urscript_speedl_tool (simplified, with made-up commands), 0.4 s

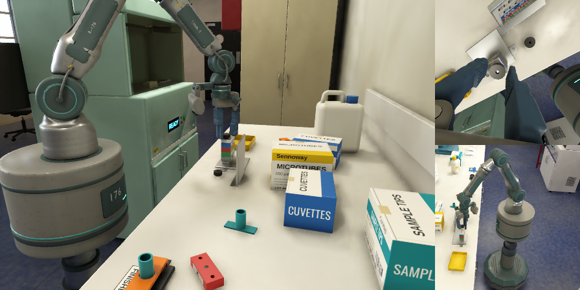R 12 280 1017, 0 100 0, -90 0 -45, 38. Camera 399, 0 30 95, 100 1 0

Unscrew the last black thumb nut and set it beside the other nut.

speedl(in_tool([-0.033, -0.016, -0.001, 0.01, 0.00, 2.14]), a=5)
rq_move(147)
